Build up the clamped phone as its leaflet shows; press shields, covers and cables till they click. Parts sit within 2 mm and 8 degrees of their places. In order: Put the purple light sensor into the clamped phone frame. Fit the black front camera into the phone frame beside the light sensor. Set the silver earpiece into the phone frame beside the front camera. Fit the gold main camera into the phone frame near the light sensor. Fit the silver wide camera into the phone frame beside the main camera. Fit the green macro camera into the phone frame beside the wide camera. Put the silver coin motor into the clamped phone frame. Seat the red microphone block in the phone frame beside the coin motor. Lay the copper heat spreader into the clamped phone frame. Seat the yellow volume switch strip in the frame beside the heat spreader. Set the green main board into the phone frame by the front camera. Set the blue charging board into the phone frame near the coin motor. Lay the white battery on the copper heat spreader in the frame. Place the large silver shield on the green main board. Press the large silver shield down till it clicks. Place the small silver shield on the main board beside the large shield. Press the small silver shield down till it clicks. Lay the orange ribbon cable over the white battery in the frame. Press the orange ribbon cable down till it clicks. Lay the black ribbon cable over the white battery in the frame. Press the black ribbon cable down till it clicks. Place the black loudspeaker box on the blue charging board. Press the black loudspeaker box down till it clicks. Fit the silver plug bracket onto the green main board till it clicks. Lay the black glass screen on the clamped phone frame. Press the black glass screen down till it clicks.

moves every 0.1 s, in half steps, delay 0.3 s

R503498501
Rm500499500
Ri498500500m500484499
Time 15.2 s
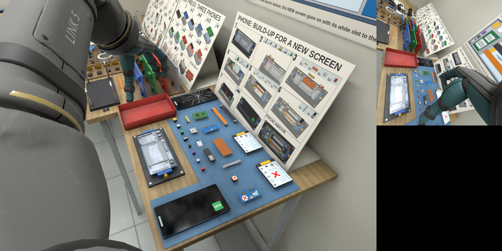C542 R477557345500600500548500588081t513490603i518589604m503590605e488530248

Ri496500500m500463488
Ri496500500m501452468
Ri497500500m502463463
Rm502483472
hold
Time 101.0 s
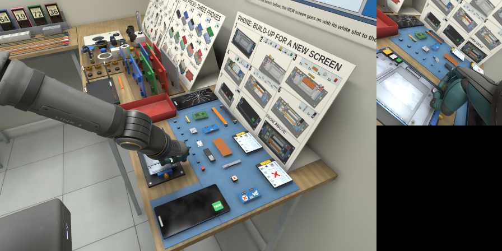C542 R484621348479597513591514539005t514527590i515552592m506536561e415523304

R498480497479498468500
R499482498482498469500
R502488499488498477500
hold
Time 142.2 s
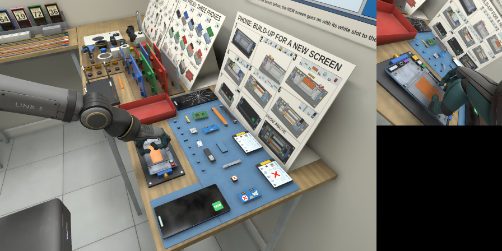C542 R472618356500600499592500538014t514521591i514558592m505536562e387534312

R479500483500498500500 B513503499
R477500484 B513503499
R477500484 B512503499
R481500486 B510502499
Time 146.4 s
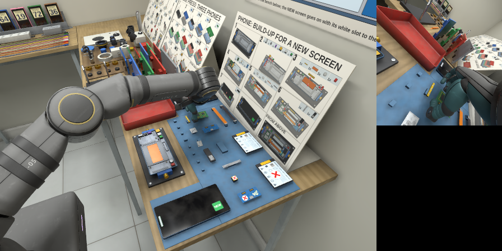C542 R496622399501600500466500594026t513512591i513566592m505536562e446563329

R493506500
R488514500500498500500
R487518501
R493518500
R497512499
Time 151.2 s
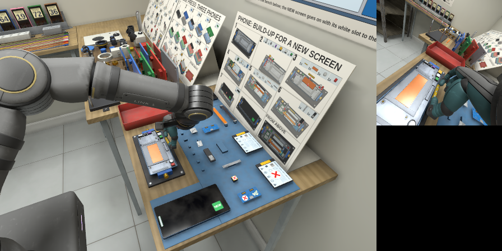C542 R480618365478596486466506594019t513516591i514559592m505536558e432544327

R496506498500502500500
hold
R502504499
R502504499
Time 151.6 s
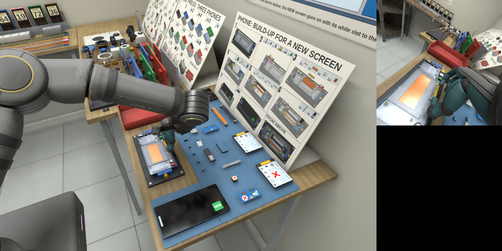C542 R478620364478596486468506594019t513516591i514559592m505536558e431544327

hold
hold
R503500501
R502500503
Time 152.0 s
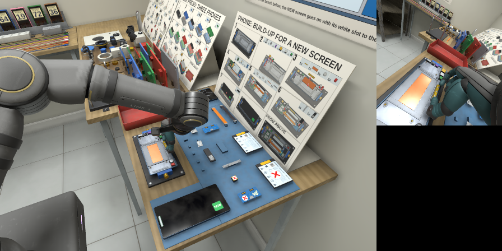C542 R478621364477596486468506595019t513516591i514559592m505536558e431544327

hold
hold
hold
Rt499501499i500498499
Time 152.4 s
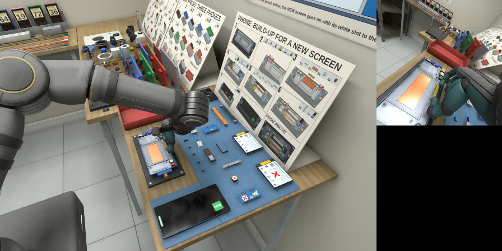C542 R478621365477596486468506595019t513515591i514558592m505536558e431545328

Rt500501500i500501500
Rt500499500
Rt500498500i500502500
Rt499497500i499503500
Rt499497500i500504500
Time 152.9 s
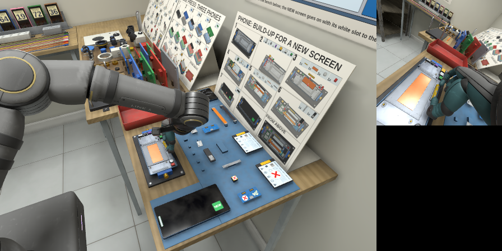C542 R478621365477596486468506595020t513515591i514559592m505536558e431545328

Rt499497500i499507500m500500502
Rt500499500m500500503
Rm500500503
Ri500501500m500500503
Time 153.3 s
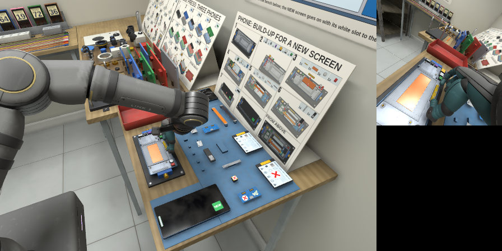C542 R478621365477596486468506595025t512512591i514563592m505536558e431545328

R501496497
R501492497501500497500
R502486496507498488500
R505480497516498473500
R504480495522498464500
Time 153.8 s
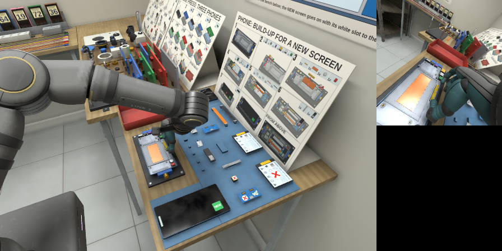C542 R478621365477596486468506595027t513511591i513567592m505536562e431544328

R502484496520500465500
R502490496515500476500
hold
hold
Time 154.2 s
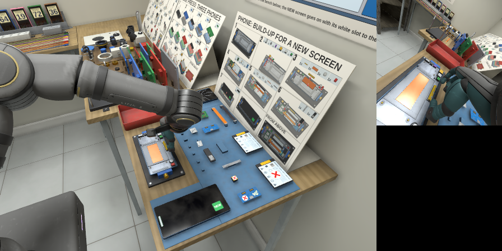C542 R479618365495600496468502595027t513511591i513567592m505536562e424538325

hold
hold
hold
hold
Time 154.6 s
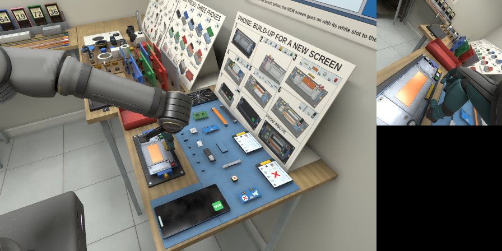C542 R479617365501600500468501595027t513511591i513567592m505536562e422536324

hold
R501498497499500498500t501506500i500494500
R501500494496500498500t502512500i501489500
R501500490488500496500t500503499i500498499m500500499
R500502486480500494500i500499500m500501500
R501502483474500493500t500501500i500497500
R500504481473500491500t500502500i500499500m500500501
R502504484478500493500t500499500i500496499m500500499
